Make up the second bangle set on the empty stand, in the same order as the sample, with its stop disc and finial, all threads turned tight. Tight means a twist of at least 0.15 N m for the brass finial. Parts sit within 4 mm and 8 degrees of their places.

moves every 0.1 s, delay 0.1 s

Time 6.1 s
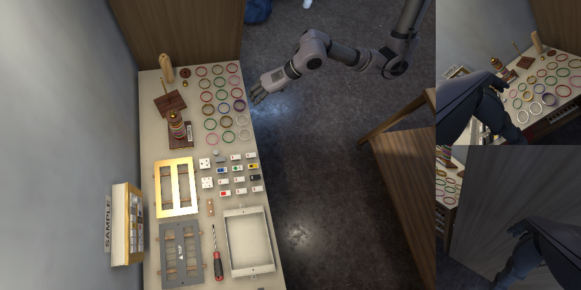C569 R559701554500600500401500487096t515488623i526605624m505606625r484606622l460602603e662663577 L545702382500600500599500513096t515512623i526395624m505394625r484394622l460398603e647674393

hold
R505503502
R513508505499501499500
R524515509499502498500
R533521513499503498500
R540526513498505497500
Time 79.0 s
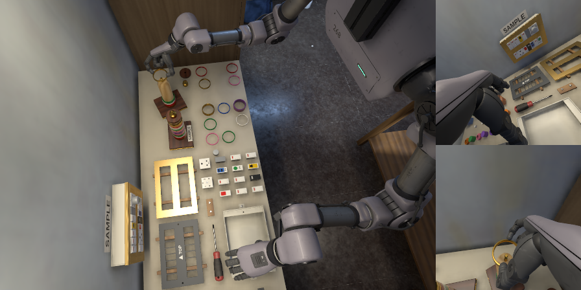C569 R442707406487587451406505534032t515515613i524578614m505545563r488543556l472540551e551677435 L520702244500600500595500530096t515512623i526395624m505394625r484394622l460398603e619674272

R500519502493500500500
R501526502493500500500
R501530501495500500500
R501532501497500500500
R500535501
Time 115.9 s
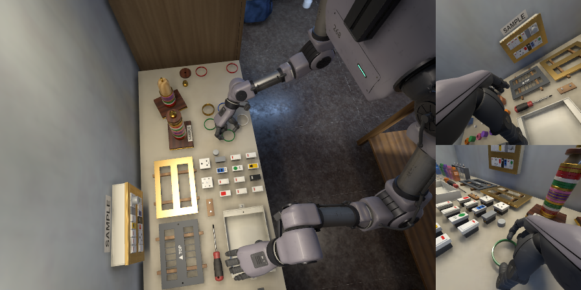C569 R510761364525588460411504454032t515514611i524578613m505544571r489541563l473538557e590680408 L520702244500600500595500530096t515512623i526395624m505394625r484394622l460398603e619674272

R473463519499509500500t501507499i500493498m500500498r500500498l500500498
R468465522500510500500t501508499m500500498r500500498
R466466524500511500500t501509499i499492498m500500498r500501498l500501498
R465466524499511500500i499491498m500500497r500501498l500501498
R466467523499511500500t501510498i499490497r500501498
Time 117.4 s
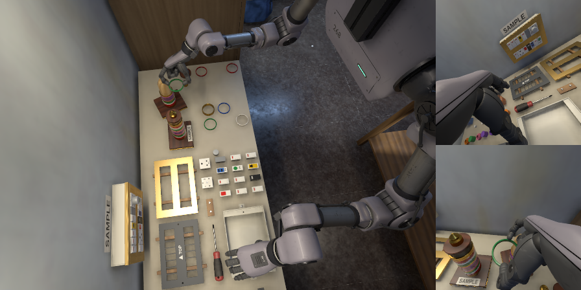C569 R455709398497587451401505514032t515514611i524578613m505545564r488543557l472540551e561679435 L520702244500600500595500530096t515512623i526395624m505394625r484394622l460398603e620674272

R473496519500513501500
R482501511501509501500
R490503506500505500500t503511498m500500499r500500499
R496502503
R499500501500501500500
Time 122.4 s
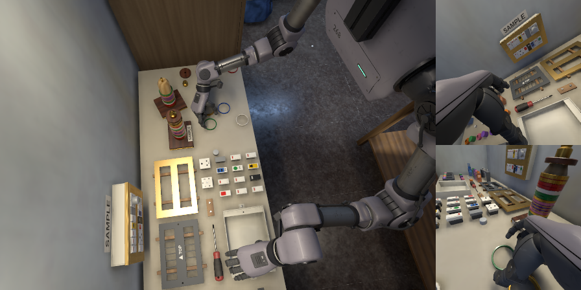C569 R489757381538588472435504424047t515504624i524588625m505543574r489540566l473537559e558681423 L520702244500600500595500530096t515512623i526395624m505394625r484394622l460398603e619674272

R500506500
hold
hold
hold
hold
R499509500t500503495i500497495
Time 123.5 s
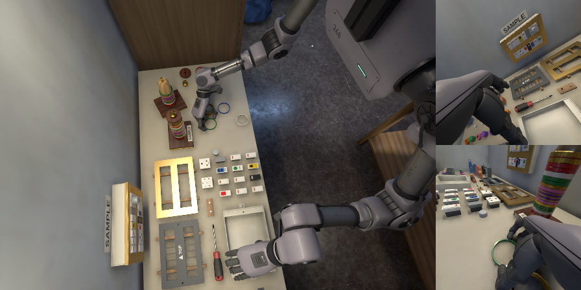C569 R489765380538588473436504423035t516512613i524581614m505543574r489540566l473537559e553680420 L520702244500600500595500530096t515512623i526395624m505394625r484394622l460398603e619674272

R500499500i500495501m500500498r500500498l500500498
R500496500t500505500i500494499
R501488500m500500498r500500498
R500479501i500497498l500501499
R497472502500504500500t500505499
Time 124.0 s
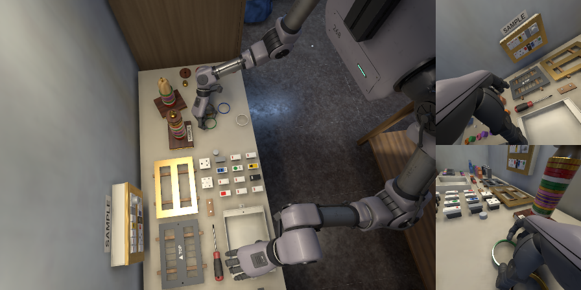C569 R489762380538588473436504424031t516514613i524578614m505543571r489540563l473537558e554680420 L520702244500600500595500530096t515512623i526395624m505394625r484394622l460398603e619674272

R493467504500507499500i500495499m500500499r500501499l500501499
R490465508499512499500t501506499i500494499m500500498l500500499
R486462510499516500500r500501498l500500499
R485464511499517500500t501508499i500493498m500500498l500500498
R483464511499517500500i500492498r500500498
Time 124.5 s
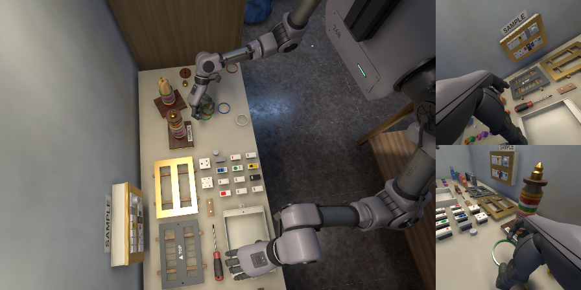C569 R485746383533588467424504435031t515514613i524578614m505543569r489541562l473538556e563680428 L520702244500600500595500530096t515512623i526395624m505394625r484394622l460398603e619674272

R483465512499517499500t501509498i500491497m500500498
R482465512499518499500t501510498i499490497r500500498l500501499
R482466512500518500500t501511498m500501498
R482469512500517500500t501512498i499489497r500501499l500501499
R481471512499518500500
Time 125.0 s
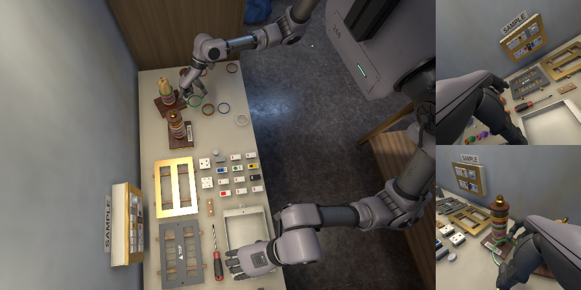C569 R474727389521588457407504463031t515514613i524578613m505544567r488541559l473539554e566679435 L520702244500600500595500530096t515512623i526395624m505394625r484394622l460398603e619674272

R480473513499518500500t502514497i499487496m500500498r500501499l500500499
R479474514499518500500
R477476514500517500500t502515497i499486496m500500498r500500498l500500498
R476480515500517500500t502516496i499485495
R474483515500517500500
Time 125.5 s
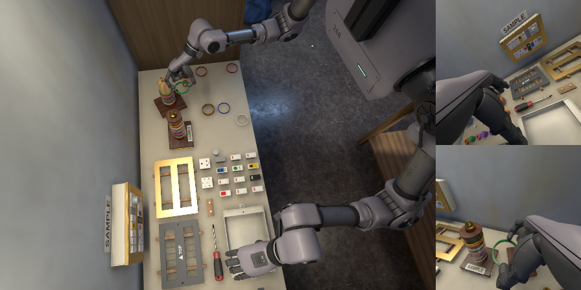C569 R461711396505587451400505498032t515514613i524578613m505544564r488542557l472540552e563678438 L520702244500600500595500530096t515512623i526395624m505394625r484394622l460398603e619674272

R473488517500517500500
R472492517499517500500
R472497517499515500500
R476501515500512500500
R483503511501508500500
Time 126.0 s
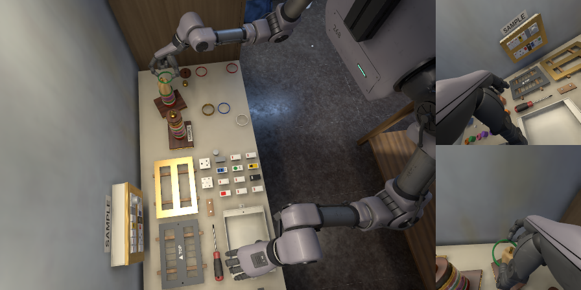C569 R445706404491586450404505527032t515514613i524578613m505544564r488542556l472540551e555677436 L520702244500600500595500530096t515512623i526395624m505394625r484394622l460398603e620674272

R490503506501505500500
R495502503
hold
hold
hold
hold
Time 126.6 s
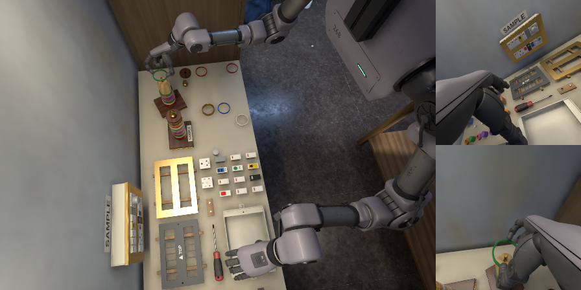C569 R441707407488587452406505533032t515514613i524578613m505544564r488542556l472540551e551677435 L520702244500600500595500530096t515512623i526395624m505394625r484394622l460398603e619674272

R500510500499500499500
R500521501
R500530501499500499500
R501533501499500499500
R500534500
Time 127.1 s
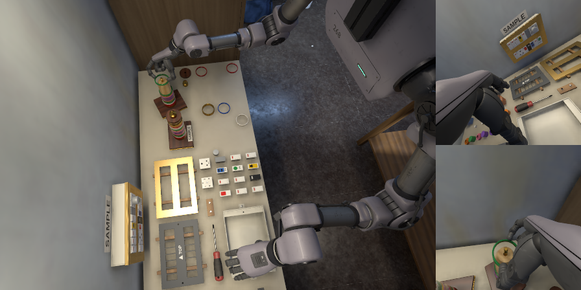C569 R441717407489586451406507533032t515514613i524578613m505544564r488542556l472540551e551677433 L520702244500600500595500530096t515512623i526395624m505394625r484394622l460398603e619674272

R500533500
R500527500
R501519500
R501512499
hold
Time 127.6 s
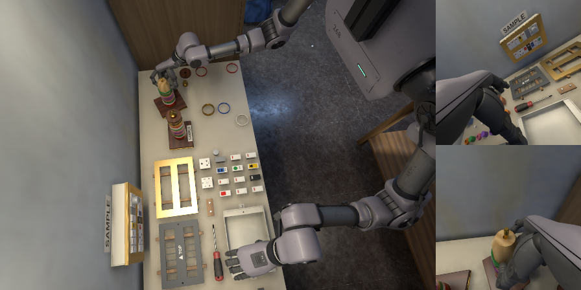C569 R442730407489586450406508533032t516514613i524578613m505545563r488542556l472540551e551678430 L520702244500600500595500530096t515512623i526395624m505394625r484394622l460398603e619674272

hold
hold
R500498499t501508498i499492498m500501500
R500497499t500499500i500499500m500500501
R500495500t500499501i500501501m500499500
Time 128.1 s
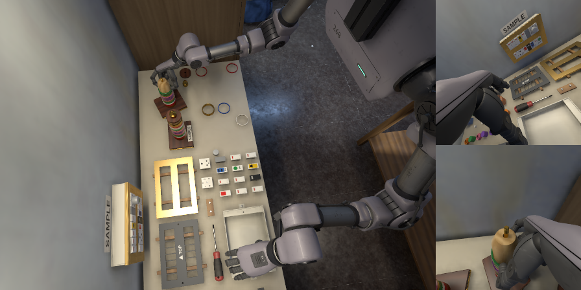C569 R442730407489586450406508533032t515514613i524578613m505545563r488542556l472540551e551678429 L520702244500600500595500530096t515512623i526395624m505394625r484394622l460398603e619674272

R500494502t500499502i500501502m500499500
R502494511t500498503i500502503
R507496521t500497504i500503504m500500502r500499502l500499502
R520499527500499500500t500493508i501507508m500500506r500499505l500499504
R533503526500498500500i501507508r500499505l500499505
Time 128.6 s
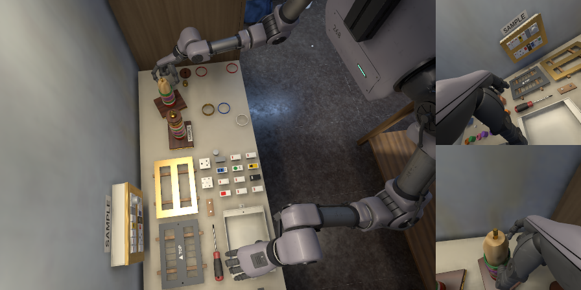C569 R443728413489586450406507533037t515511617i524581618m505544564r488541558l473539552e553677434 L520702244500600500595500530096t515512623i526395624m505394625r484394622l460398603e619674272

R545510516500497500500m500500506r500499506l500499505
R550514502500497500500i500502501m500499505r500499505l500499504
R553516494500496500500t500499501m500499504
R553517491500495500500
R551517489501495500500t500499500m500500501
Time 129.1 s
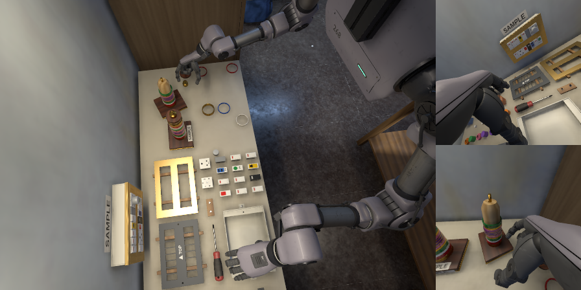C569 R469734418492586450404507528045t515505623i524588624m505543573r489540566l473538559e573675448 L521702244500600500595500530096t515512623i526395624m505394625r484394622l460398603e619674272

R551517485501494500500t500499500
R550517481500494500500
R548517479500494501500
R547517476500493501500
R544517473500493500500
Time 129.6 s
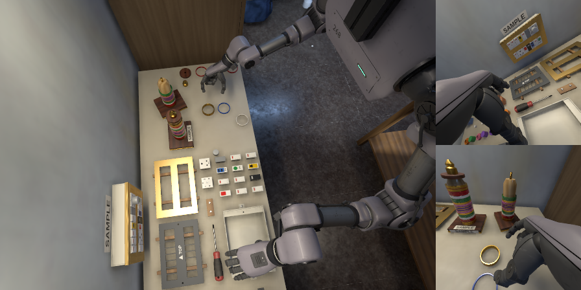C569 R493742411496587451402506519046t515504623i524588624m505543574r489540566l473538559e596672443 L520702244500600500595500530096t515512623i526395624m505394625r484394622l460398603e619674272

R542516470501493500500
R541516467501492500500
R540516465500491500500
R537516465500492500500
R529517471501493500500
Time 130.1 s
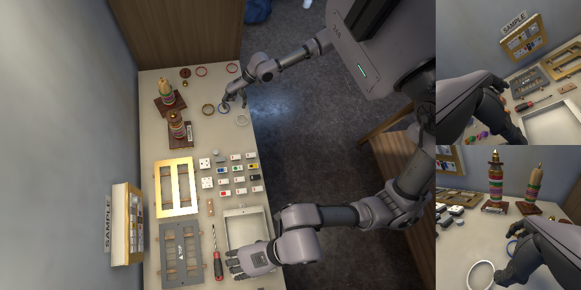C569 R519752394503588452400505503046t515504623i524589624m505543574r489540566l473538559e612670427 L520702244500600500595500530096t515512623i526395624m505394625r484394622l460398603e619674272

R521518478500495500500
R509515489500497500500
R503511496
hold
R501502500
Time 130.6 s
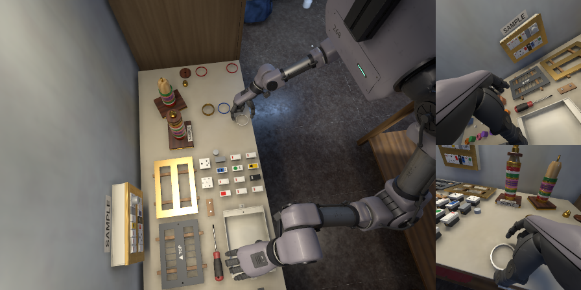C569 R527759386505588454400504497046t515504623i524589624m505543574r489540566l473538559e615670418 L520702244500600500595500530096t515512623i526395624m505394625r484394622l460398603e619674272

hold
hold
hold
R500507499t500503495i500496495
R500514498t500507491i499493491
R500513499t500506491i500496493
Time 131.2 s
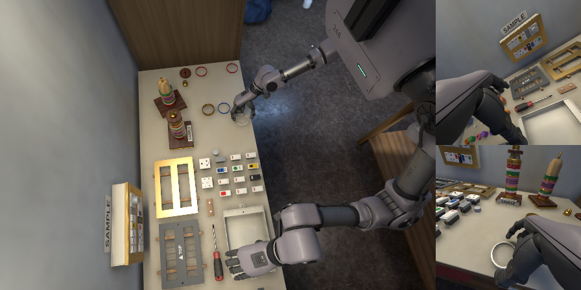C569 R528762386505588453400505497042t515507621i524585621m505543574r489540566l473538559e614670418 L520702244500600500595500530096t515512623i526395624m505394625r484394622l460398603e619674272

R500508500t500504493i500496493
R500505500t500503496i500498497
Rt500505500i499494499m500500499r500500499
R500499500m500500498r500500498l500500499
R501495500t500505500i499495499l500500498
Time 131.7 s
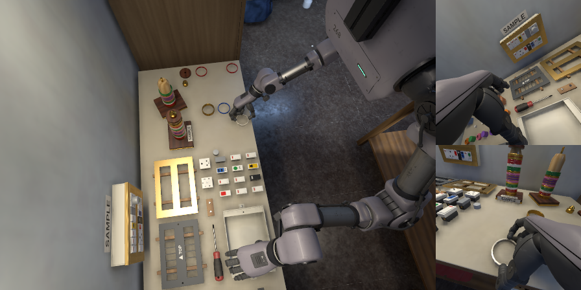C569 R527765386505588453400504497034t515513613i524580614m505543573r489540565l473538559e612672418 L520702244500600500595500530096t515512623i526395624m505394625r484394622l460398603e619674272

R501487500i500496498m500500498
R498477500i500497498r500500499
R486468502500501500500t501504499i500496499l500501499
R472462504499502500500t501505499i500495499m500500499r500501498
R462463506499503500500t501506499i500494499m500500498l500501499
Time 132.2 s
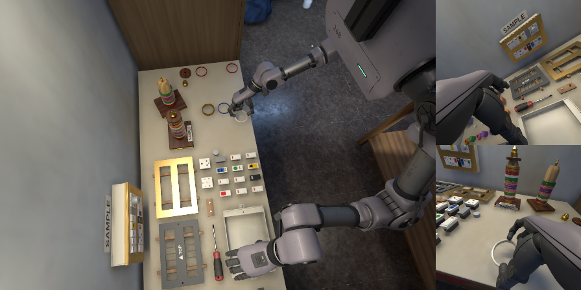C569 R524754386505588453400505498031t515514613i524578613m505543571r489540563l473538557e615670418 L521702244500600500595500530096t515512623i526395624m505394625r484394622l460398603e619674272

R456464508500504500500t501507499i500493498r500501498l500500499
R455466508500504500500t501508499m500501498l500500498
R454466508500504500500i500492498m500501498r500500498
R454466508500504500500t501510498i499491498
R455468509499504500500i499490497m500500498r500500498l500501499
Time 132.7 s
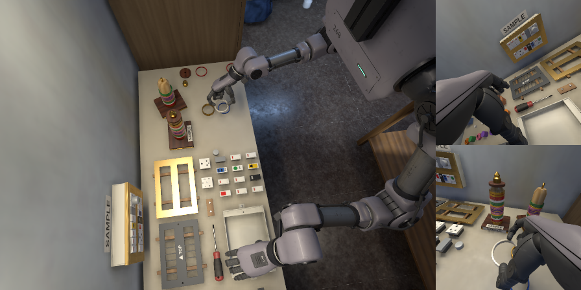C569 R500735389502588453400505505032t515514613i524578613m505544568r488541560l473538554e604675422 L520702244500600500595500530096t515512623i526395624m505394625r484394622l460398603e620674272

R455468510499504501500
R455469510500504500500t501512498i499489497m500500498r500501498l500501498
R454470510500505500500t502513497i499488496
R453470511500505501500
R453472514500506500500t502514497i499486496m500500498r500501499l500500499
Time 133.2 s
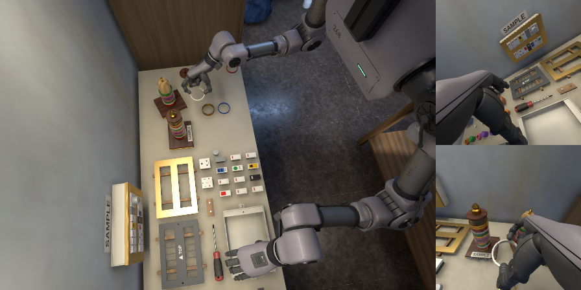C569 R475718393498587451401505513032t515514613i524578613m505544565r488542558l472540552e584680429 L520702244500600500595500530096t515512623i526395624m505394625r484394622l460398603e620674272

R454475515500507500500m500501498
R452477517499508500500r500501499
R453482519499508500500r500500499l500501499
R461490520500508501500
R470497519500508501500
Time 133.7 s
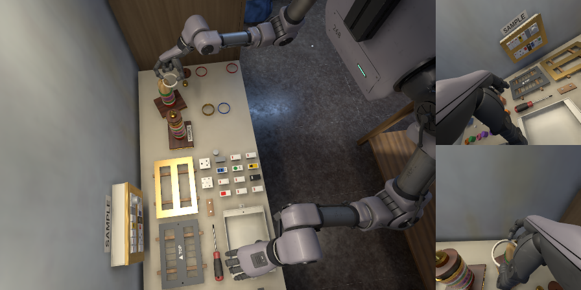C569 R449706402492587451404505526032t514514613i524578613m505545563r488543556l472540551e559679434 L520702244500600500595500530096t515512623i526395624m505394625r484394622l460398603e620674272

R481502514500506500500
R489502509500504500500
hold
R499501501
hold
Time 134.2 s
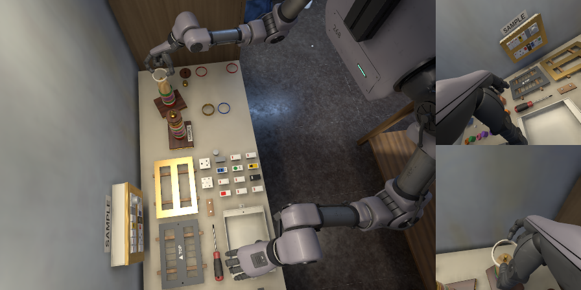C569 R441706407488587451406505534032t514514613i524578613m505545563r488543556l472541551e551677435 L520702244500600500595500530096t515512623i526395624m505394625r484394622l460398603e619674272

R500500500
hold
hold
R500510501496500500500
R500521502492500499500
R500529502492500498500
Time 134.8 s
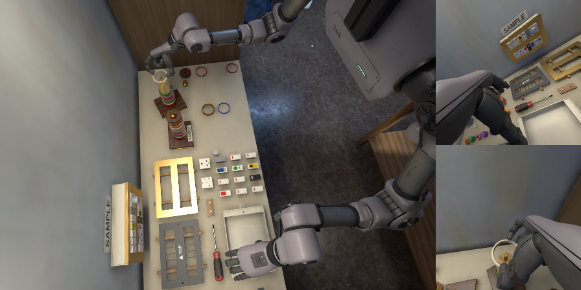C569 R441708407488586450406506533032t514514613i524578613m505545563r488543556l472541551e551677436 L520702244500600500595500530096t515512623i526395624m505394625r484394622l460398603e619674272

R500532501495500499500
R500533500
R501532500
R500525500
R500518500t503514497m500500499
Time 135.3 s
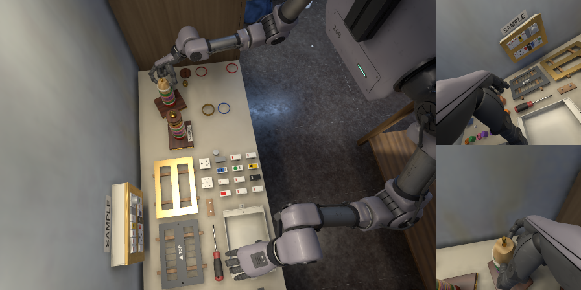C569 R441726407489582443406511532032t514514613i524578613m505545563r488543556l472541551e552677434 L520702244500600500595500530096t515512623i526395624m505394625r484394622l460398603e619674272

R500509499
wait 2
R500500501
Rt502511498i499490497
R500499500t501504499i500496499
R500497500t500500501i500500501
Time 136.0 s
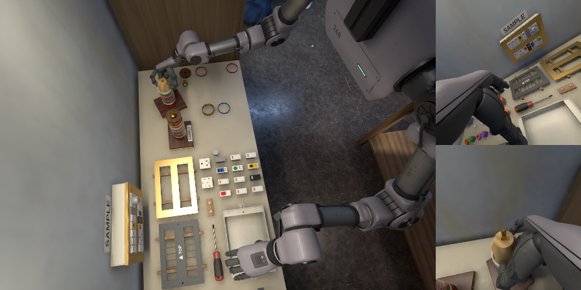C569 R441729407489582443406510533032t515514613i524578613m505545562r488543556l472541551e551678433 L520702244500600500595500530096t515512623i526395624m505394625r484394622l460398603e619674272

R500495501t500499501i500501501
R501494504t500498502i500501502
R503495511t500497503i500503503m500499502r500499501l500499501
R506496520500501500500t499494507i500506507m500499506r500499505l500499504
R514498530500503500500t500494508i500505508r500497506l500499504
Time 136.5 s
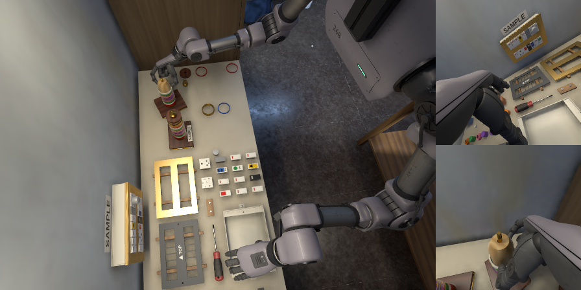C569 R442727410489582443406510533036t515511616i524581616m505544564r488542557l472540551e552677435 L520702244500600500595500530096t515512623i526395624m505394625r484394622l460398603e619674272

R524502535500506500500t500495506i500506507m500500506r500498506l500499505
R535509533501510499500i500503503m500500506r500499505l500499504
R542515526502514499500t500498501i500502501l500499504
R547518522502517499500m500500503r500500502l500499502
R547518521502517499500r500500501l500499501
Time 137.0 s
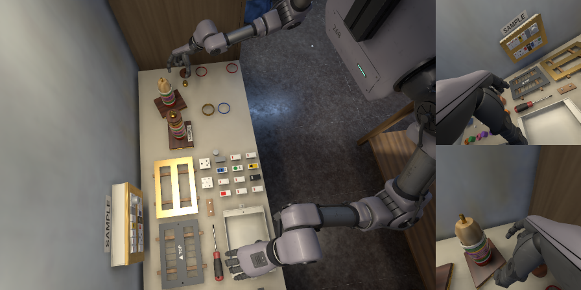C569 R458731427480583448414510549046t515505624i524588625m505544573r489540565l473538559e567674449 L520702244500600500595500530096t515512623i526395624m505394625r484394622l460398603e619674272

R545518521502516499500
R546519521502517499500
R547519522502517499500
R546518521502517499500
R545518522502517499500
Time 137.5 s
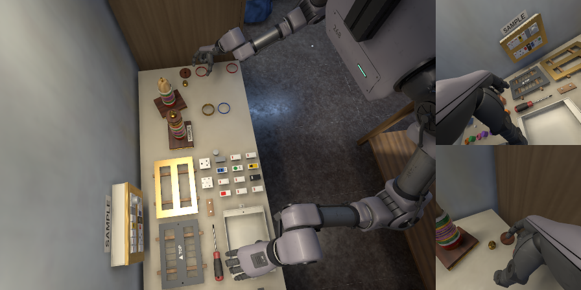C569 R482740440467585460433509574047t515504623i524588625m505544574r489540566l473538559e589670452 L521702244500600500595500530096t515512623i526395624m505394625r484394622l460398603e619674272

R547519522502517499500
R545518522502517499500
R545518522502517499500
R544517521502516499500
R541517520502515499500
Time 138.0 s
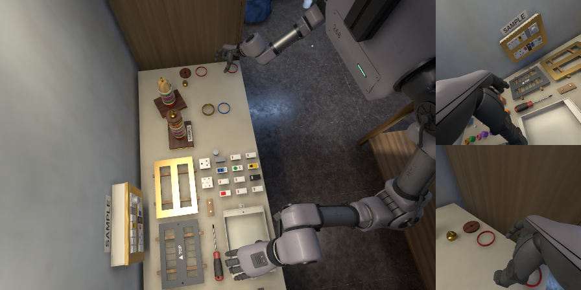C569 R503749453459587474457507590047t515504623i524588625m505544574r489540566l473538559e603665452 L520702244500600500595500530096t515512623i526395624m505394625r484394622l460398603e619674272

R531518515502512500500
R522518510501509500500
R511515505
R504511502500502499500
R500506501
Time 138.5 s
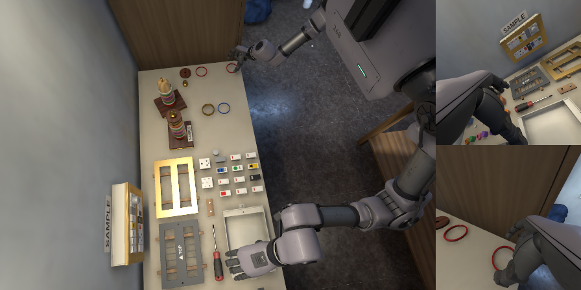C569 R518759461455588484475505597047t515504623i524588625m505544574r489540566l473538559e608664450 L520702244500600500595500530096t515512623i526395624m505394625r484394622l460398603e619674272

R499502500500500500500
R500500500
hold
hold
hold
R500508499t500501498i500498497
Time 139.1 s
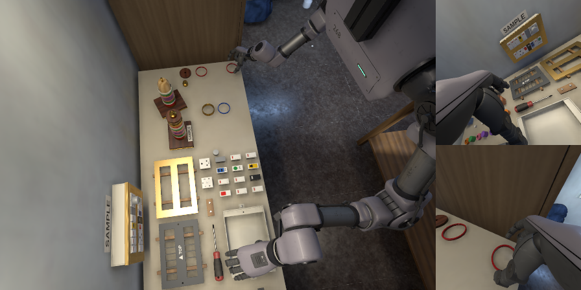C569 R518760461456588484475505597047t515504623i524588625m505544574r489540566l473538559e607665449 L520702244500600500595500530096t515512623i526395624m505394625r484394622l460398603e619674272

R500516498t501505493i500495493
R500514498t501508489i500496493
R501509499t500504493i500496493
R501505500t500504493i500496493
Rt500503500i500497500
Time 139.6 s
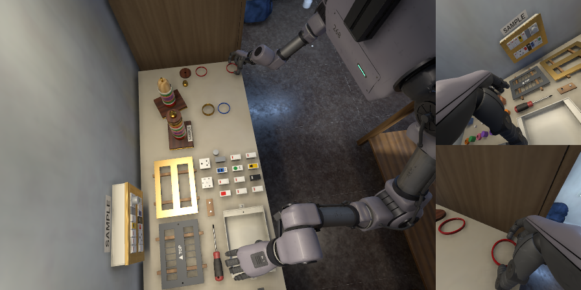C569 R518765460456588484475505597036t516512614i524582616m505544574r489540566l473538559e604667447 L520702244500600500595500530096t515512623i526395624m505394625r484394622l460398603e619674272

R500499500t500509500i499492501m500500498r500500498l500500499
R500495500t500504501i500496502m500500497l500500498
R500488500t500505498i500495498r500500498
R498480499
R490470495500497500500t500504499i500496498m500500499r500501499l500501499
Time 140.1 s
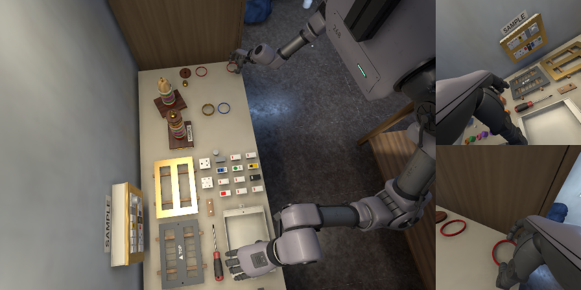C569 R518762460456588484475505597031t515515612i524578615m505544571r489540564l473538557e605667448 L520702244500600500595500530096t515512623i526395624m505394625r484394622l460398603e619674272

R481466489500494500500t501505499i500495498r500501498
R471465482500491500500t501506499i500494498m500500498l500501499
R465468478500489501500t501507499i500493499l500500499
R462468477500488501500t501508498i500492498m500500498r500500499l500500499
R462469477500488500500t501509498i499491498r500500498l500500498
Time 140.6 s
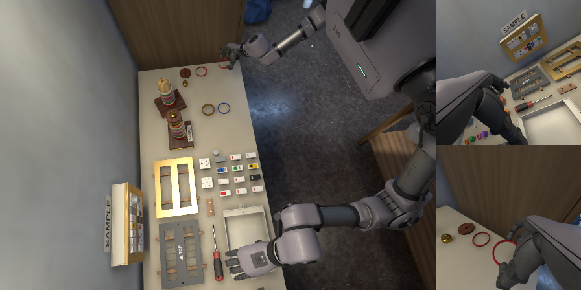C569 R505745451458588478461505592031t515515612i524579614m505544569r489541562l473538556e607664451 L520702244500600500595500530096t515512623i526395624m505394625r484394622l460398603e619674272

R462469477500488500500i499490497m500500498
R462470477499488501500t501510498i499489497
R461470476499487501500t501511498m500500498r500501499l500501499
R461471477500487501500t501512498i499488497r500501498l500501499
R461471476500487500500i499487496m500500498l500501499
